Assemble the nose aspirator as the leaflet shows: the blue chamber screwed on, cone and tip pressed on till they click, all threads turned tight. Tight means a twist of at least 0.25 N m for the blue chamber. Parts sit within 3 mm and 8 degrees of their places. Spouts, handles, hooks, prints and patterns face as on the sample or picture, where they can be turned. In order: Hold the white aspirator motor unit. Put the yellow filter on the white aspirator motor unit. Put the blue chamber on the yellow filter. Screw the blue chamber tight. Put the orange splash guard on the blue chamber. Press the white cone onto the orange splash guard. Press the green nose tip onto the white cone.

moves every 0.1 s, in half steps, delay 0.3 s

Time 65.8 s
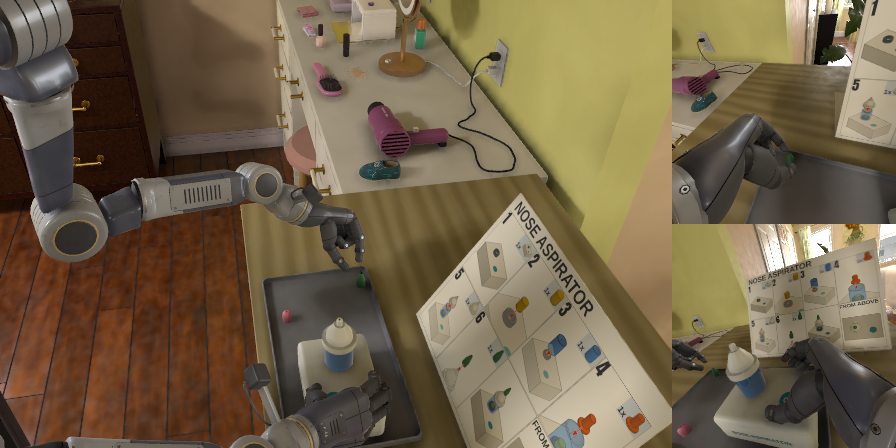C540 R506696388507557582598481505071t515504624i521590625m504589625r488591621l479582610e409644323 L511701462535587466431499428010t515471624i515436625m506456574r490460566l479461559e408646421

hold
Rr500497501
hold
Rl494496502 L501498498
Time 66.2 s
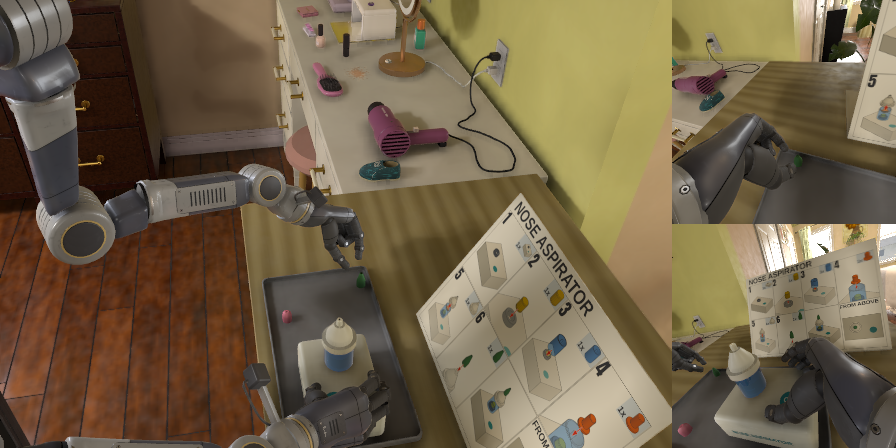C540 R506696388507557582598481505071t515504624i521590625m504589625r487591621l479583609e409644323 L511701463535588468432500427010t515471624i515436625m506456574r490460566l479461559e408646421

Rl494495502
Rr499497500
Rl494495501
hold
L501500498
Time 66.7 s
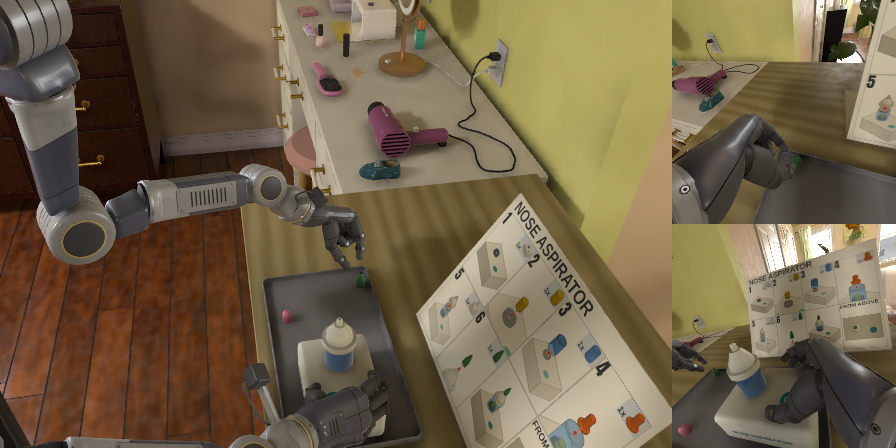C540 R506696388507557582598481505071t515504624i521590625m504589625r488590622l478582610e409644323 L511701463535588468432500427010t515471624i515436625m506456574r490460566l479461559e408646421

Rl495495501 L513510493e523498485
L522522487
L520530488
L508528497
Rr499499500l495495501 L500520500
L498512499t500495500i500503500
